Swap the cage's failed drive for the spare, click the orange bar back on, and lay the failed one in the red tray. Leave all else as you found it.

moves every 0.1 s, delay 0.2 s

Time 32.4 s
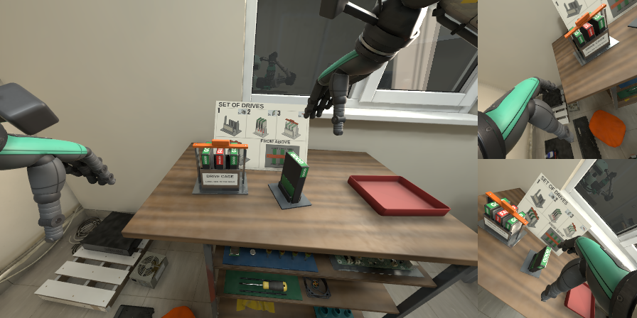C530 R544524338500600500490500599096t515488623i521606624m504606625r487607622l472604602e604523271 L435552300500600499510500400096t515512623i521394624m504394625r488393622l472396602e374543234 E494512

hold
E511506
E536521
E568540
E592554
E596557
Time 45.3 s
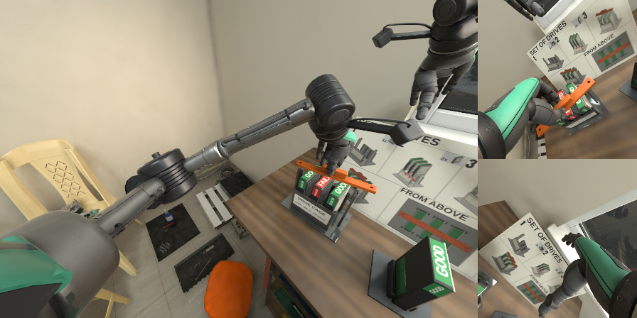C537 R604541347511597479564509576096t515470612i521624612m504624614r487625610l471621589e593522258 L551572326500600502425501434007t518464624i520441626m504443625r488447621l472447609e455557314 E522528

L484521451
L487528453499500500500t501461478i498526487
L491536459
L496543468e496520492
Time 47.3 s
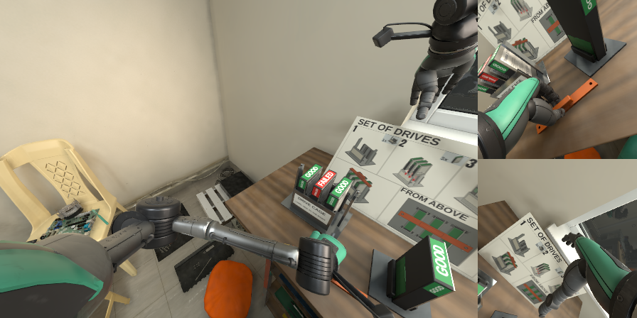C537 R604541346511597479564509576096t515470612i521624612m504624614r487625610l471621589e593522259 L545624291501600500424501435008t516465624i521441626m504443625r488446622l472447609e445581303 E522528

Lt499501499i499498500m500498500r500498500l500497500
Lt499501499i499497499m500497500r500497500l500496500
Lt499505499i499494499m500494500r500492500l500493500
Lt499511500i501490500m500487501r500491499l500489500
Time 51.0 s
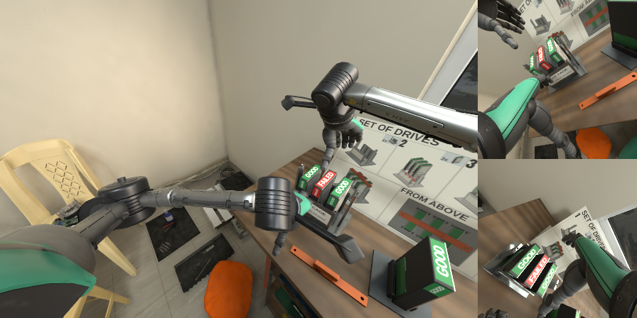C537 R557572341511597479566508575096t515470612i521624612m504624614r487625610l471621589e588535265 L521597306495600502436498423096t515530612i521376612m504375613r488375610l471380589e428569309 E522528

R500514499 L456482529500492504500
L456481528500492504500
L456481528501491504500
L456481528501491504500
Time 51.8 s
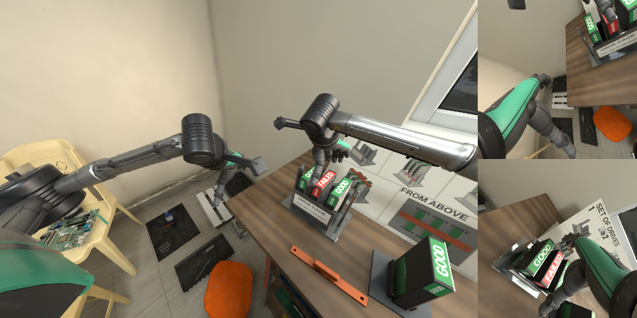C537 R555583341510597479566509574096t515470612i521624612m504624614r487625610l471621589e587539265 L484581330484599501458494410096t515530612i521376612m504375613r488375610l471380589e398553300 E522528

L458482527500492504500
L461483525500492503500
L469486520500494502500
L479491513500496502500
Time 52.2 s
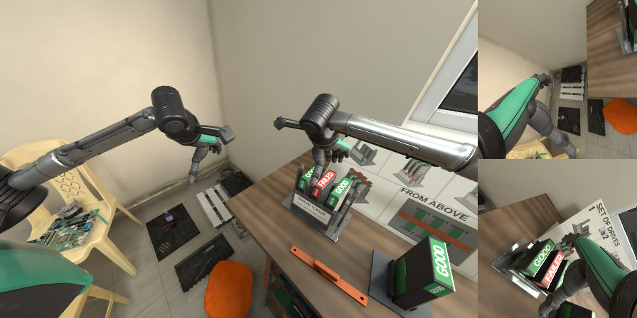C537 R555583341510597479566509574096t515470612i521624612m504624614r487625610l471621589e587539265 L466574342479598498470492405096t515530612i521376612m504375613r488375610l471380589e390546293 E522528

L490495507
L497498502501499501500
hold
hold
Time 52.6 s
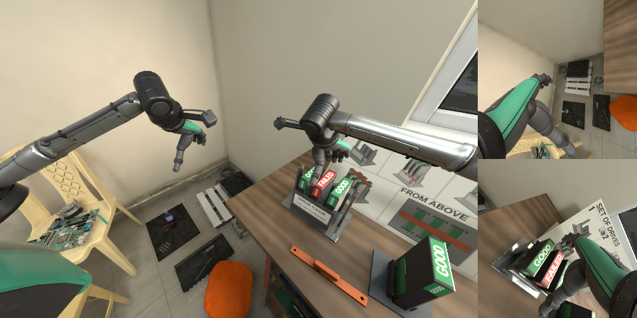C537 R555583341510597479566509574096t515470612i521624612m504624614r487625610l471621589e587539265 L456569348477597496476491403096t515530612i521376612m504375613r488375610l471380589e387544291 E522528

hold
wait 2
R503504498500499499500 L500499500
R505509496501498499500
R504517496
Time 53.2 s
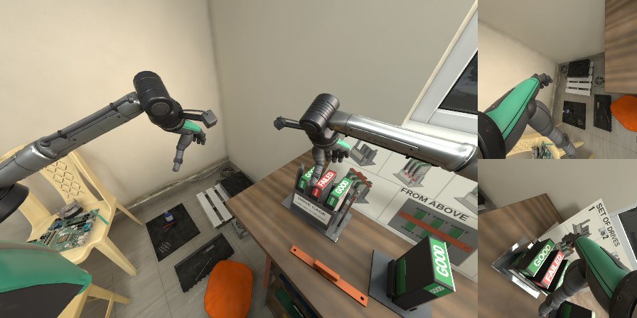C537 R555583341510597479566509574096t515470612i521624612m504624614r487625610l471621589e587539265 L456569348477597497477491403096t515530612i521376612m504375613r488375610l471380589e387544290 E522528

R502521498500499500500
R501520500 L500500500
R500515500
hold
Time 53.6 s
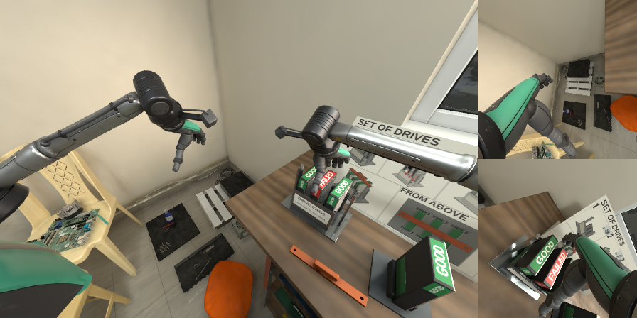C537 R556589340512597480565508576096t515470612i521624612m504624614r487625610l471621589e589542264 L456569348477597497476491403096t515530612i521376612m504375613r488375610l471380589e387544291 E522528

R500502500
hold
hold
hold
Rt500506504i500493505m500494505r500495504l501496504
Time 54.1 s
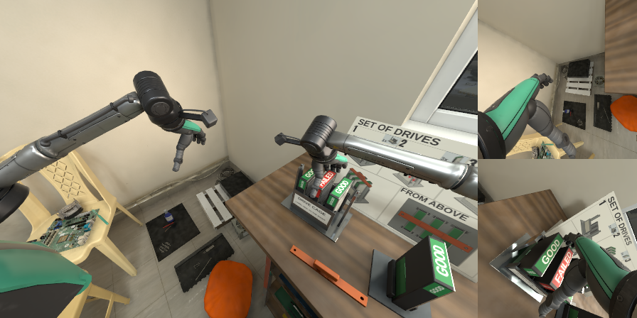C537 R556593340512597480565508576096t515470612i521624612m504624614r487625610l471621589e589544263 L456569348477597497476491403096t515530612i521376612m504375613r488375610l471380589e387544291 E522528

Rt500511507i500488509m500488508r500489508l501491508
Rt500512507i500487509m500487509r500488508l501490509
Ri500488507m500487507r500488508l500490508
Ri500501498m500488504r500488505l500490507
Rt500502501m500487502r500488503l500490506
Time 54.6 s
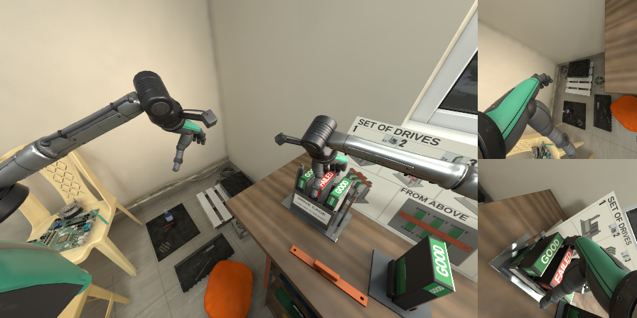C537 R556593340512597480565508576096t515480619i521613621m504613622r487614617l472612597e589544263 L456569348477597497476491403096t515530612i521376612m504375613r488375610l471380589e387544291 E522528

Rt500504503m500501500r500488501l501491505
R499499499t500506503r500499500
Rt500509504m500503500
Rt500512503i500501500l500499501
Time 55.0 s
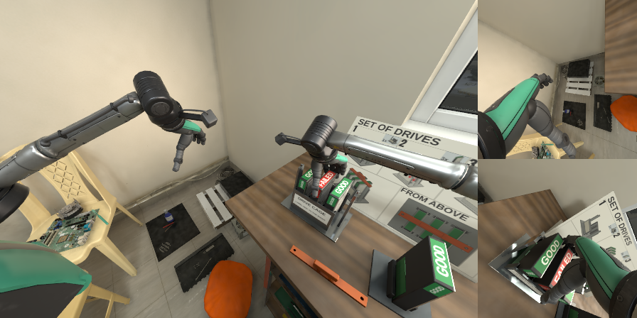C537 R557593340512597480565508576096t515484621i521615618m504607624r487603621l472600604e589544263 L456569348477597497477491403096t515530612i521376612m504375613r488375610l471380589e387544290 E522528

Rt500507502i500497501m500497501r500503501l499507497
Rt501525504i500489504m500491501
Rt501541503i500481506m500485502r501496501l500505497
Rt501544501i500482505m501482502r501492502
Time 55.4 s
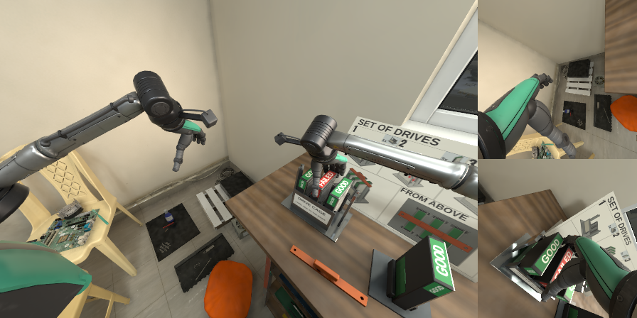C537 R556593340511597480565508576096t515488623i520615618m504611624r487608621l472602604e589544264 L456569348477597497476492403096t515530612i521376612m504375613r488375610l471380589e388544291 E522528

Rt500537499i500490502m501479501r501489502
Rt500540498i500492503m501471501r501486503l500499501
Ri500495502m501470501r501485503l500498501
hold
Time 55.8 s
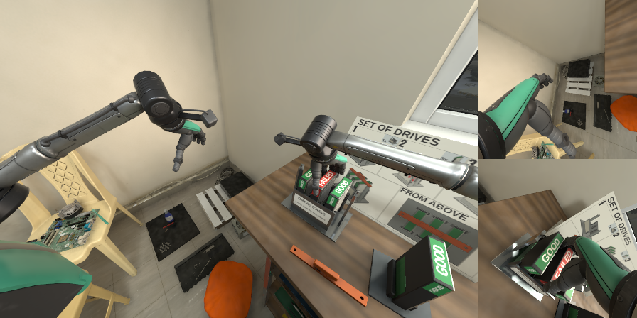C537 R556593340511597480564508576089t516501626i521598623m503612624r487609621l472603603e589544264 L456569348477597497476492403096t515530612i521376612m504375613r488375610l471380589e388544291 E522528

Ri499498500m502470501
hold
hold
Rt499541498i499500500m502469501r502485503
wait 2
R502489502
R502476502
R502457502t497540498m503468501r502484503
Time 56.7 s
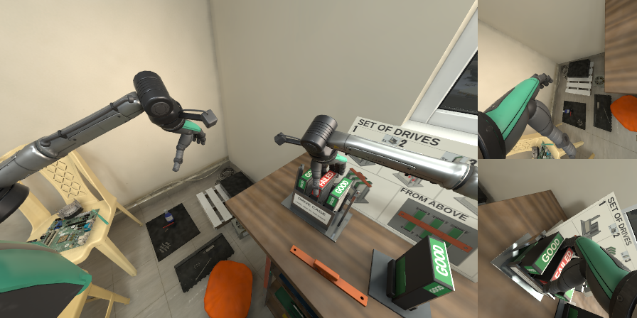C537 R556593340511597480564508576089t516500626i521596625m502612624r486609621l473601604e589544264 L456569348477597497476492403096t515530612i521376612m504375613r488375610l471380589e388544291 E522528

R502445501
R501438501
R501438501i498501500e494462501
R500436501e492455499
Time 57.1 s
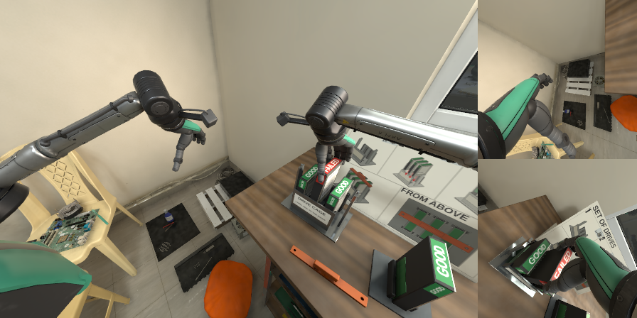C537 R556576339511597479564509576089t516500626i521596625m503611624r487608621l472601604e589537263 L456569348477597497477491403096t515530612i521376612m504375613r488375610l471380589e387544290 E522528

R499438500500500499500e490452496 Le499497499
R497445495500496499500t496540498m503467501r502483504e493459494
R495453490501492499500e499466488
R492474483500486499500e509478484
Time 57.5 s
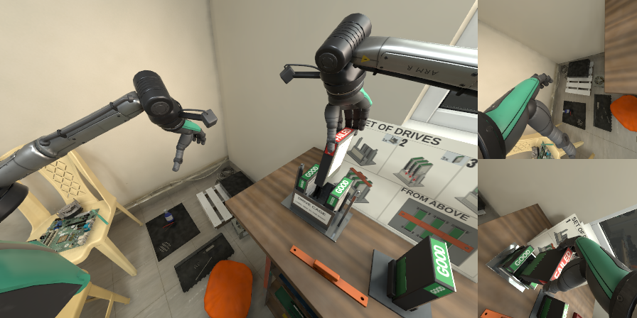C537 R556552339511597480564509576089t516500626i521597625m503611624r487609621l472601604e586521263 L456569348477597497476491403096t515530612i521376612m504375613r488375610l471380589e387543290 E522528

R489491479500482500500i499499500r502481504e516489483
R488502477500481500500
R489502477500481500500
R489502477500481500500t495540498m503466501r503480504
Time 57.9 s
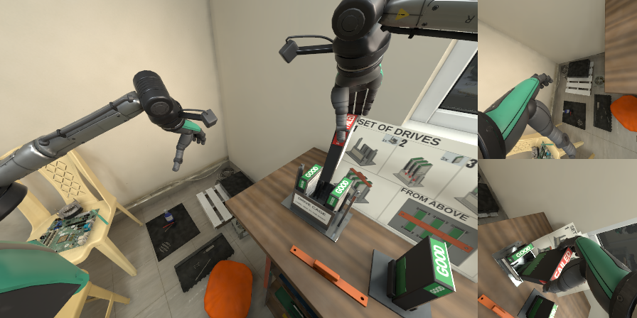C537 R553543332516597483547508588089t516500626i521597625m503611624r487609621l472601604e589511257 L456569348477597497477491403096t515530612i521376612m504375613r488375610l471380589e387543290 E522528

R489501479500482501500
R491501483499486501500
R494500488499491500500
R497499494500496500500
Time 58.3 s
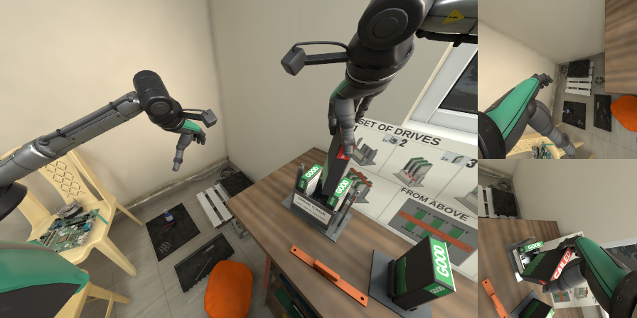C537 R548545324520597488522508597089t516500626i521596625m503611624r487608621l472601604e597512251 L456569348477597497477491403096t515530612i521376612m504375613r488375610l471380589e387543290 E522528

R499498498500498500500
hold
Rt494541498m503466501r502479504
hold
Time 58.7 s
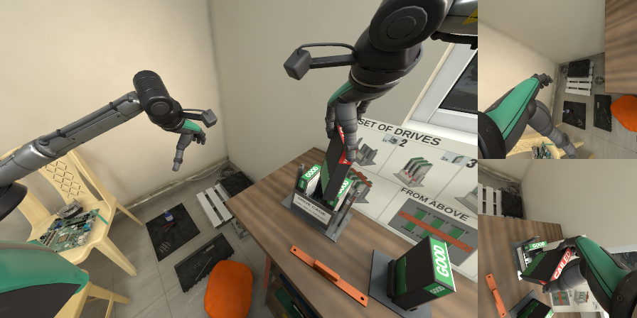C537 R547545322521597488515509598089t516500626i521596625m504611625r487608621l472601604e599513249 L456569348477597497477491403096t515530612i521376612m504375613r488375610l471380589e387543290 E522528

hold
B499497498
B496489491
B492478481
